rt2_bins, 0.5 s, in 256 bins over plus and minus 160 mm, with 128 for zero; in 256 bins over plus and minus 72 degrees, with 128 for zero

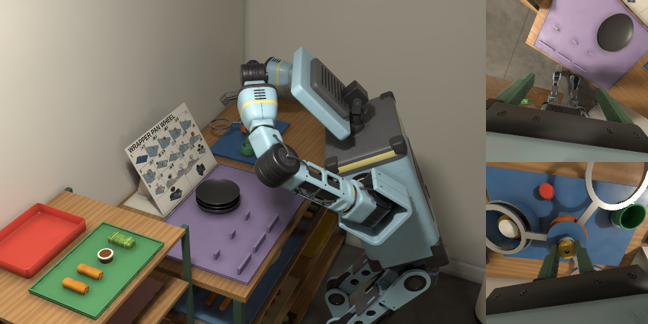R 496 -666 959, 1 0 -100, 0 100 0, 28. L 425 76 1267, 1 0 -100, 0 -100 0, 110. Base. Camera 286 1674 2193, 9 -84 -54, -99 -10 0

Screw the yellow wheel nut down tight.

0 128 128 128 128 128 126 155 128 128 128 128 128 128 0 128 128 128
